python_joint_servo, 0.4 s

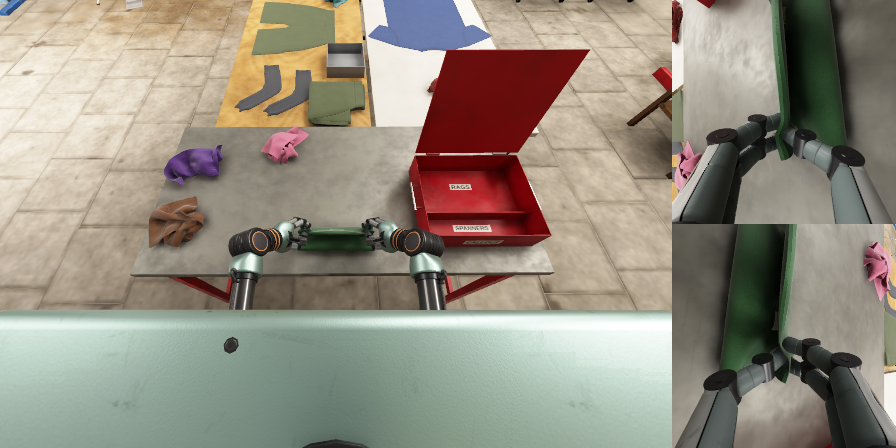R joints -15 -7 105 24 -61 -27, 450 -100 923, 50 44 -75, 79 13 60, 0, tips 0 -6 143, 12 7 145, -12 5 145. L joints -15 -8 104 24 -61 -27, 450 99 923, 50 -44 -75, -79 13 -60, 0, tips 0 6 142, 12 -6 145, -12 -6 145. Torso joints 896. Base. Head 0 63. Camera 115 0 1637, 45 0 -89, 0 -100 0
right.servo_j([-0.262, -0.130, 1.828, 0.424, -1.059, -0.464])
right.gripper.move(0.000)
right.move_thumb(0.000, -0.006, 0.143)
right.move_index(0.012, 0.007, 0.145)
right.move_middle(-0.012, 0.005, 0.145)
left.servo_j([-0.260, -0.132, 1.823, 0.426, -1.060, -0.469])
left.gripper.move(0.000)
left.move_thumb(0.000, 0.006, 0.142)
left.move_index(0.012, -0.006, 0.145)
left.move_middle(-0.012, -0.006, 0.145)
torso.move(0.896)
base.move(0.000, 0.000, 0.000)
head.move(0.001, 1.101)

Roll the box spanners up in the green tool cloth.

right.servo_j([-0.341, -0.130, 1.820, 0.482, -0.924, -0.622])
right.move_thumb(0.000, 0.013, 0.132)
right.move_index(0.012, -0.009, 0.138)
right.move_middle(-0.012, -0.010, 0.137)
left.servo_j([-0.341, -0.135, 1.816, 0.479, -0.915, -0.626])
left.move_thumb(0.000, -0.012, 0.132)
left.move_index(0.012, 0.009, 0.138)
left.move_middle(-0.012, 0.009, 0.138)
head.move(-0.001, 1.100)
